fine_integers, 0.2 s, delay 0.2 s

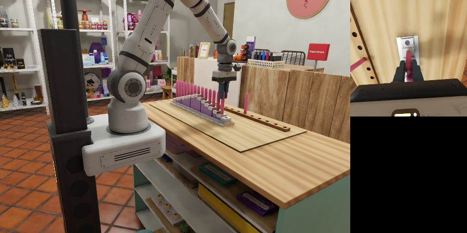R 542 20 145, 0 0 -100, -100 3 0, 15. Base. Camera -245 -820 409, 50 81 -31, 85 -52 1
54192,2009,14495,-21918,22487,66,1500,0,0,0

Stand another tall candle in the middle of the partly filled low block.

54222,2009,13785,-22134,22270,60,914,4,1,-1
